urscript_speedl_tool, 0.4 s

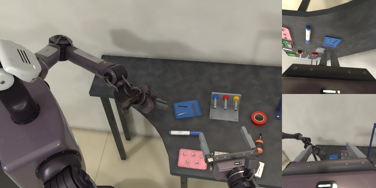R 140 837 482, -17 7 98, 98 9 16, 110. L -27 1142 814, 68 71 17, -25 0 97, 10. Camera 2042, -8 79 61, 99 11 0

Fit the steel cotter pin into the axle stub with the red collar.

speedl(in_tool([0.000, 0.000, 0.000, 0.00, 0.00, 0.00]), a=5) # right
rq_move(0) # right
speedl(in_tool([-0.009, -0.003, 0.111, 0.01, 0.00, 0.02]), a=5) # left
rq_move(232) # left
